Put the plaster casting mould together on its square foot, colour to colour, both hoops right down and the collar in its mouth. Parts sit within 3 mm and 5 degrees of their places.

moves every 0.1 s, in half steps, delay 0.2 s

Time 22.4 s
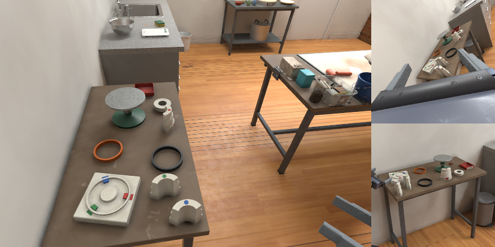C541 R572598300430507571569535563110e553535246

hold
B500497503
B499490510
R501500502 B498480520
B498469530
B498460539
B498452547
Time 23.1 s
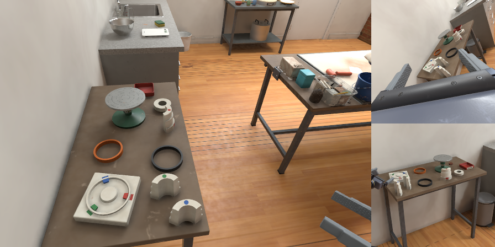C541 R575597304427507568565535567110e559535250

B498445555
B498440560
B498435564
B498434565
B498432568
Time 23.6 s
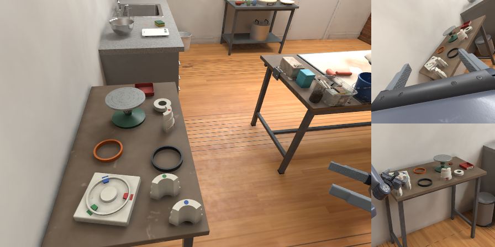C541 R585598323415507553552535578110e576535264

B498432568
B499436564
B499440560
B498445555
B497450549
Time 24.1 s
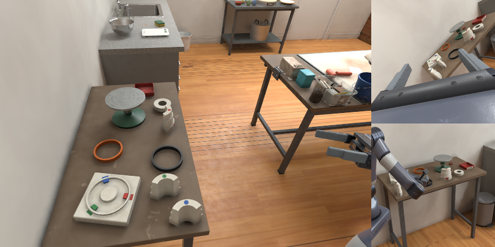C541 R591598350405507530531536588110e598535290

B498459540
B498468532
B499477523
B499488513
B500495505
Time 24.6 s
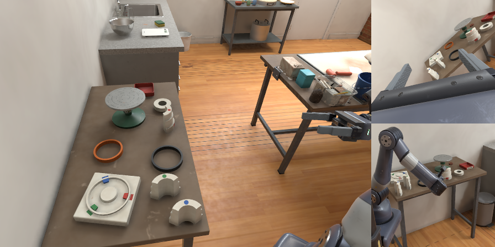C541 R592598367401507515516536592110e609535311

B502495503
B505490506
B507483510
B510476513
B513470516
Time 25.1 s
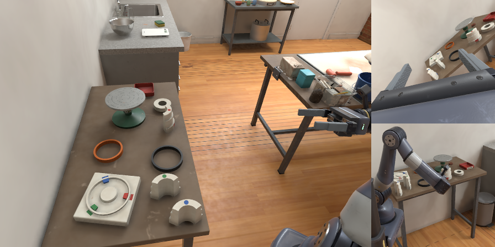C541 R591597371401507512514535593110e610535316

B515465520
B517461523
B520457525
B522452528
B524447531
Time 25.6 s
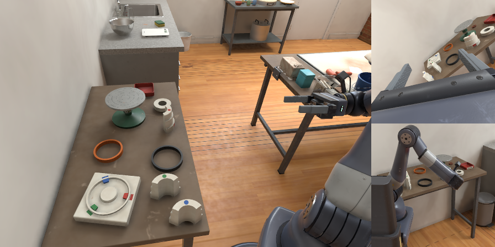C541 R586597390400507505507535593110e609535335

B525444533
B527440534
B528439535
B529436537
B530435538
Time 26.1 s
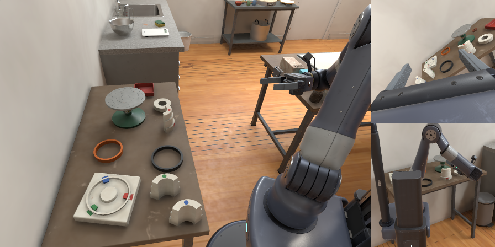C541 R575597421401507493496535593110e604535367

B530434538
B530435538
B530435538
B530435538
B530437537
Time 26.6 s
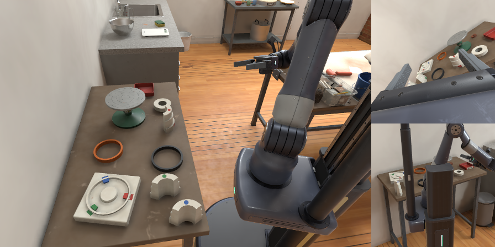C541 R557598455403507478482535592110e594535406

B529439536
B527440535
B525443533
B524446531
B522451528
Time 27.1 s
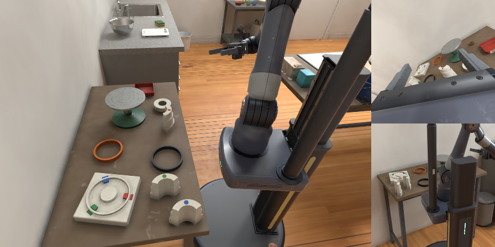C541 R535598484407507465470535588110e578535441

B520455526
B518460524
B516465521
B514470517
B511476514
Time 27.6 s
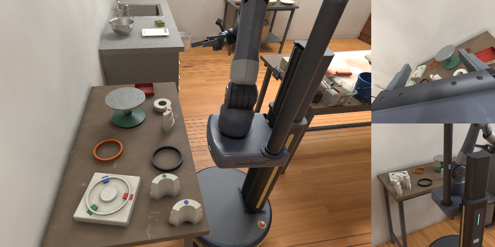C541 R517598504411507456461536585110e563535467

B507482511
B505487507
B503493503
hold
hold
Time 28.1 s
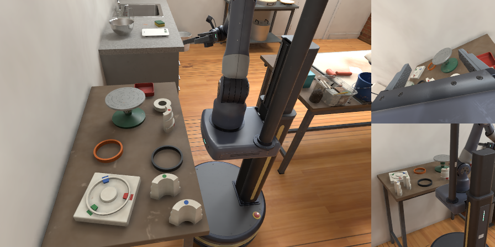C541 R508598512412507452457536583110e555535478

hold
hold
R499500498500500500460
R498496491502498499460
R496494483505494496460
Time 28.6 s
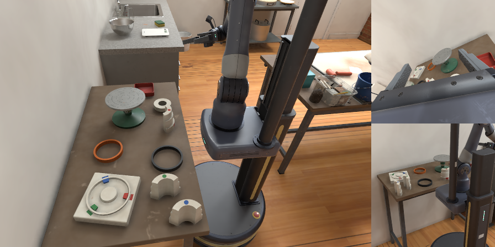C541 R508598511412507452457535583110e555535478

R489502467509488495460
R483514451515484492460
R479526431519478489463
R477536419524472487500
R476544412526468488500
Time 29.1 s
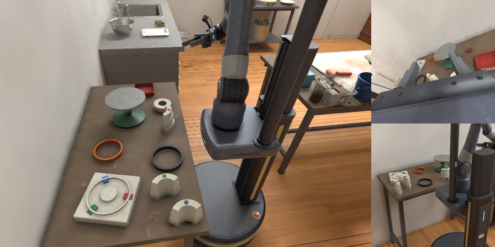C541 R505599503418516445451531581065e553533474

R475550408529466488500
R474552406529464488500
R475552410529464491500
R476554412530464492500
R479556412530464495500
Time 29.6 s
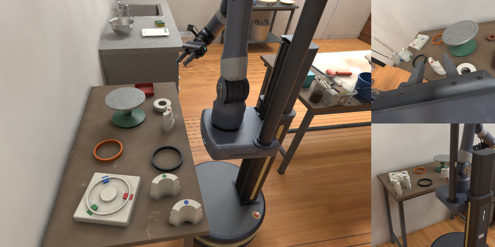C541 R498612479441540430430518569042e549530462

R478558413529464496500
R477558419529464496500
R478556426527466498500
R482550436524472500500
R484544448518478500500
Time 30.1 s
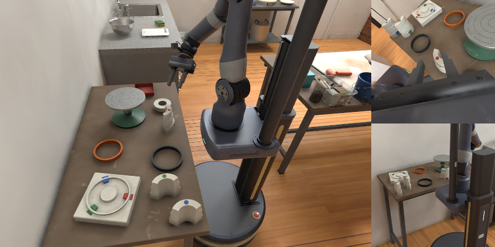C541 R491628455469562428410506544042e546529453

R487536461514482501500
R490528474510486502500
R494524481507490502500
R496518490
R499510496
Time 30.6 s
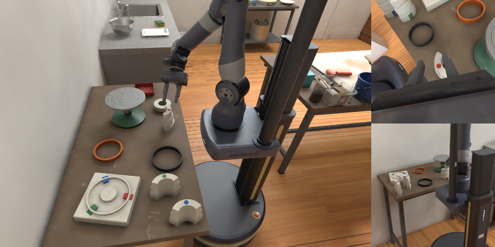C541 R488638444482572434404500527042e542529452

R499504498500500500500
hold
hold
hold
R496508501
R492520499
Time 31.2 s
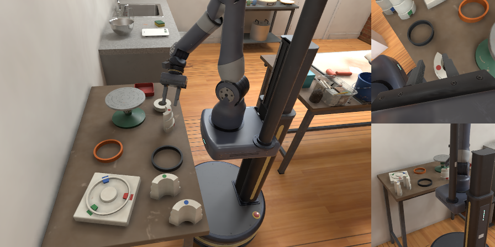C541 R487640443483573434403500525042e539530453

R492534499
R494544500
R496542501500502500500
R498532501
R500520500
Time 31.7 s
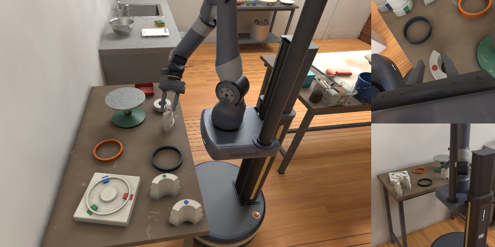C541 R485648442482573434403500525042e532532457

R500512500
hold
hold
R502500499500500500460
R500500500500500500460
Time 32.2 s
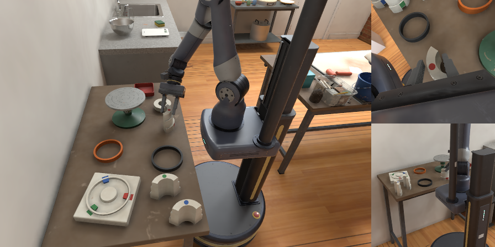C541 R485652443482573434403500526042e527534461

R501500502500500500460
hold
R500500500
hold
R500498500
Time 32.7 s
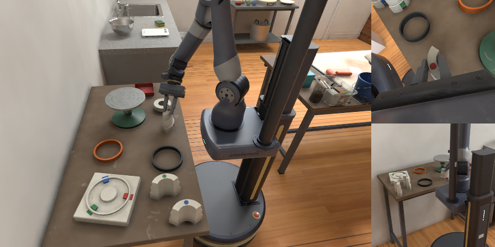C541 R485653443482573434403500526024e527534461

R500490500
R500480500
R500466500
R501456502
R501458502
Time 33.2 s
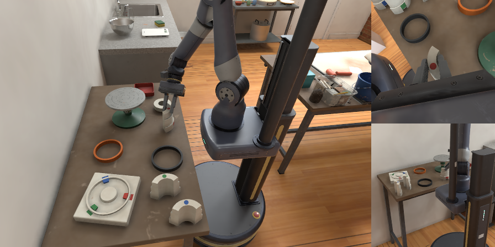C541 R485650442482573434403500526024e529533460

R500468500
R500480500
R500488500
hold
hold
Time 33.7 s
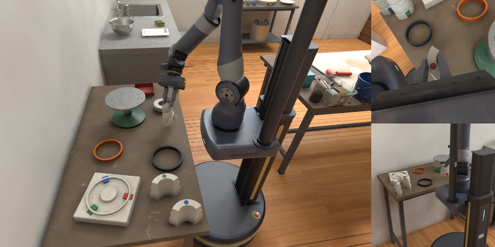C541 R485642443482573434403500526024e537530454

hold
R499490493
R497484481
R491480460
R484478437
R478476413501500502500
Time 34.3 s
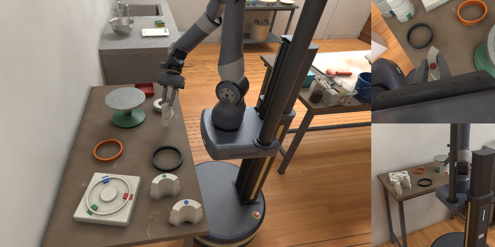C541 R484639440482573434403500526024e539530452

R472476395
R468478382502500499500
R467480377
R467482377500500500500
R466484379
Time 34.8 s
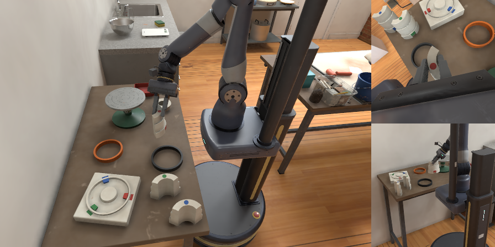C541 R477634413483575436403500526024e545529445

R464484377500500500500
R464486377
R464490377500500500500
R463492378
R464494386500500500500
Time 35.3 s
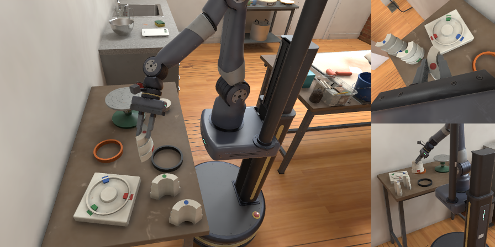C541 R467631379483575436403500526024e538530439

R463496394
R466500410500500500500
R471504427
R475510453
R478516472
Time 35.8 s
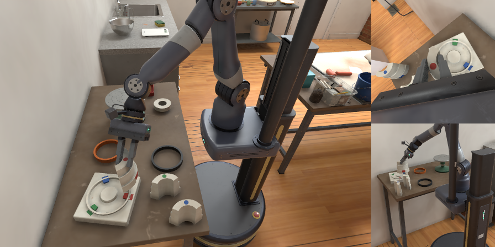C541 R457631350484576437403500525024e525535426

R482522489
R489524499
R493520504
R495512504
hold
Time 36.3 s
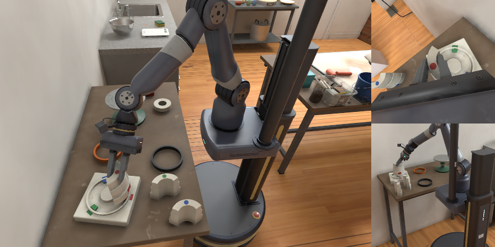C541 R452637345483576437403500525024e517540419

hold
R503496503
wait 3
R501496504
R502494506
hold
hold
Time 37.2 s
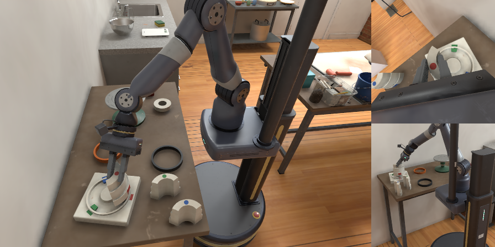C541 R452638345483576437403500525024e516540419

R501498502502500499500
hold
R500502503
R495508504
R491516505
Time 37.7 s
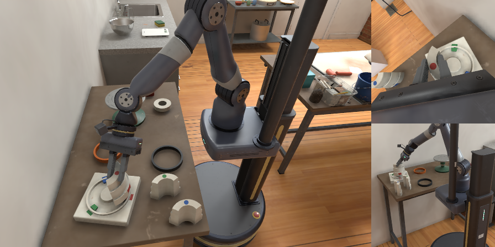C541 R452638345484576437403500525024e516540419

R488522505498500501500
R488524505
R493518504
R497512503
R498510504
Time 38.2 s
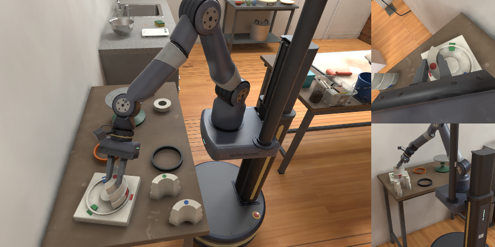C541 R449644345484576437403500525024e512543417

hold
hold
R503500503
hold
hold
R501502502503500500514
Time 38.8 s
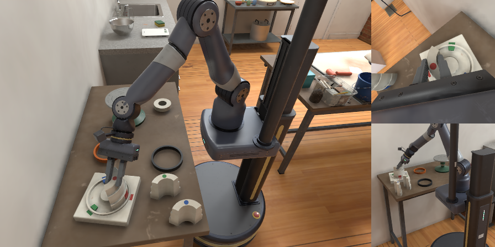C541 R449645345483575436403500525024e511543416

hold
hold
hold
R503492503
R501482502
R501472502
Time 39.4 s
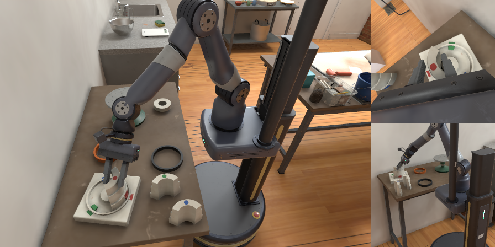C541 R449646345483576437403500525038e511544416

R501464502498502501500
R508464501496506501504
R519472497493514501500
R530478492489524502500
R543482489486534502500
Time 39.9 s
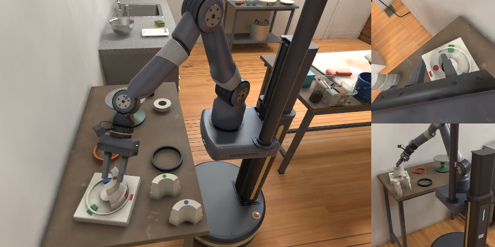C541 R449638345482575437404500527039e515541418

R556484485487542501500
R566488485487548501500
R569492485489548502500
R560496490493542501500
R552498492494536500500
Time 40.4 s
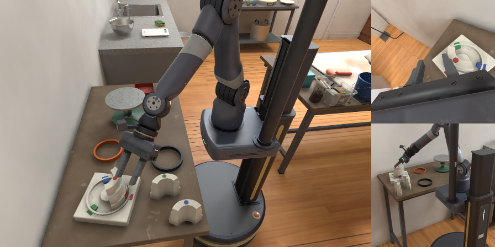C541 R462634341460567438418503557042e529535420

R556500491497538500500
R567502489499546498500
R577506488500552497500
R579508490503552497500
R573510492505550496500
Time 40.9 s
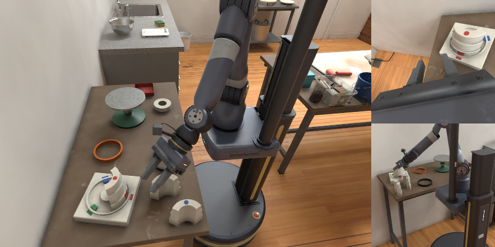C541 R481634336436565459451507587042e542535413

R564510494506546495500
R553512496506540495500
R541514499506534495500
R531512499506524495500
R521512500505518496500
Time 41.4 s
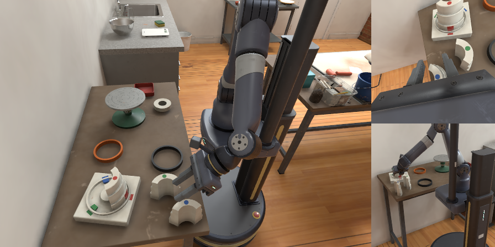C541 R498637334428568488489505599042e548539402

R513510502504512499500
R506508500
R501506502502502499500
hold
hold
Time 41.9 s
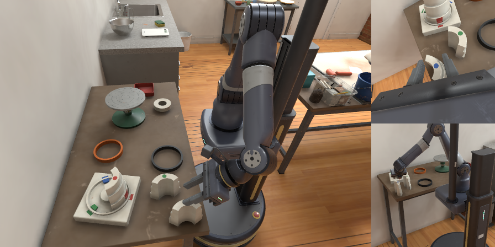C541 R503640333429570503504501600042e550543395

hold
hold
hold
R498500501
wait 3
R500508503
R500520503500498500500
R501534502
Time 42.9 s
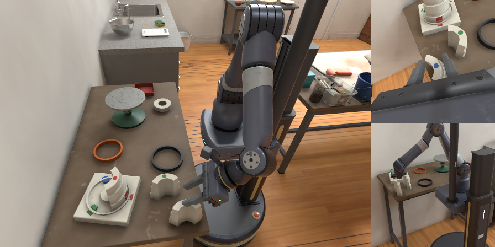C541 R503641333429571503505500600042e550543395

R501544502
R501542502
R500532503
R500520503
R500512503
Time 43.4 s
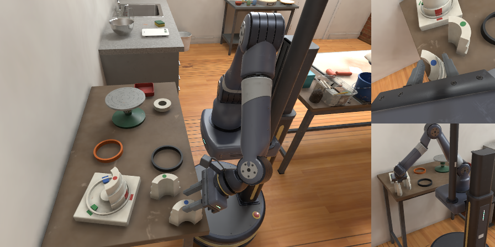C541 R503650333429570502504500600042e550547390

hold
R498500501
R498498501500500500460
R498498501500500500460
R501500502500500500463
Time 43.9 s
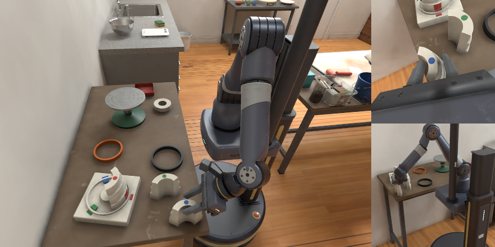C541 R503653333429571502504500600042e549548388

hold
R500500503
hold
R500498503
R500490503
R500480503
R498466501
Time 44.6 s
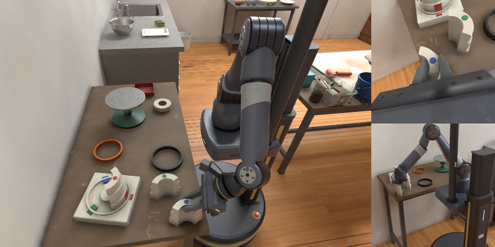C541 R503653333429571502504500600025e549548388

R500456503
R501456502
R501468502498500501500
R500478500
R500486500
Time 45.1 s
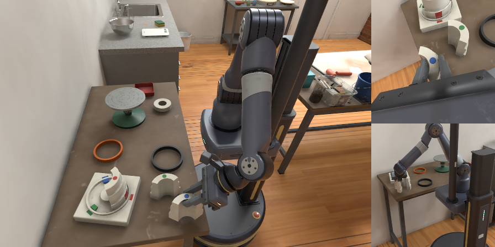C541 R503645333429571503504500600025e550544393

hold
R500496503
hold
hold
R505488503
R508476506
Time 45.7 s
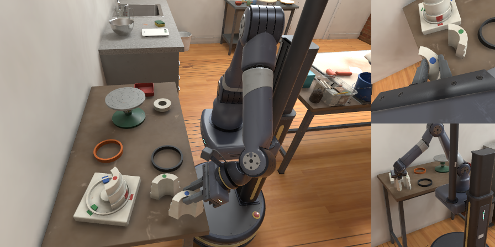C541 R503642333429570502504500600025e550543394

R504456517500498500500
R495440531500496500500
R471428549500492500500
R445428561500490500500
R423438570500490500500
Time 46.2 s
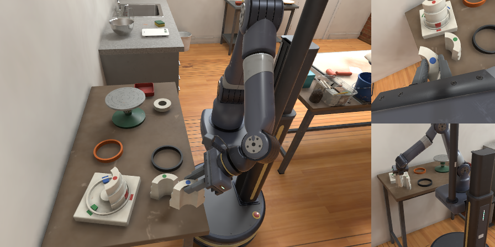C541 R502629339429571500500500600025e550536407

R409448572501490502500
R400460571501488502500
R396468567500488500500
R392478562500488500500
R389488555501488502500
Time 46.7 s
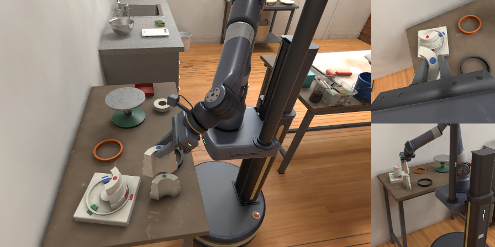C541 R480617357429571493490500600025e547531426

R383500549501486502500
R381514540500486500500
R389530525498488501500
R402546506500490503500
R425560481501494502500
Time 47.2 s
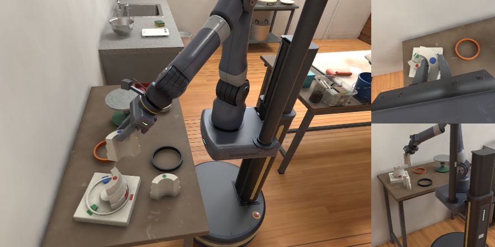C541 R449617370431571485478499598025e541530431

R447568464500496500500
R470566457
R487556461500498500500
R501544470
R505534485
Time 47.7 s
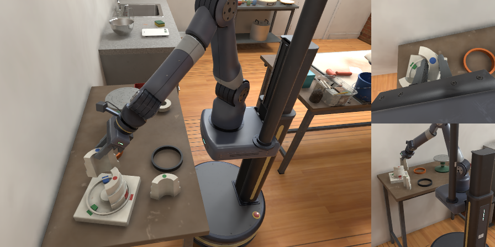C541 R433634364431570482474498596025e524537418

R506520495
R504510499
R503504500
hold
hold
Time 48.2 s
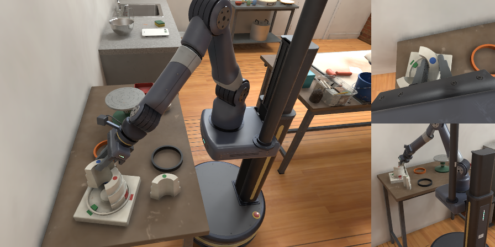C541 R434641360431570482473498596025e519541412

hold
hold
hold
R503496503
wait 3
R506504495
R508510491
R508512491
R505512496498498501500
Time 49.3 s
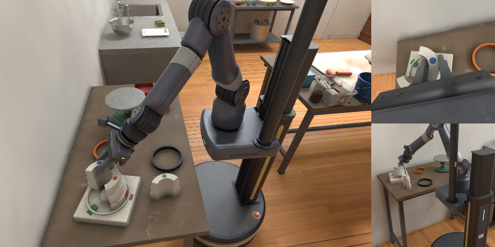C541 R434642359431570482473498596025e519541412

R503510500
R501508502
hold
hold
R501500502500500500513
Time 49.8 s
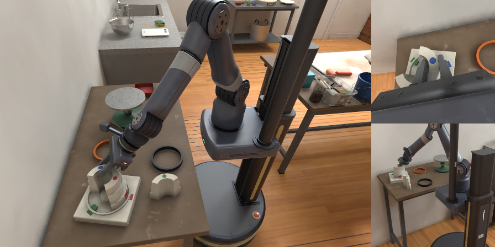C541 R435645358431570481472499596025e518543410

hold
R501500502
hold
hold
R503490503
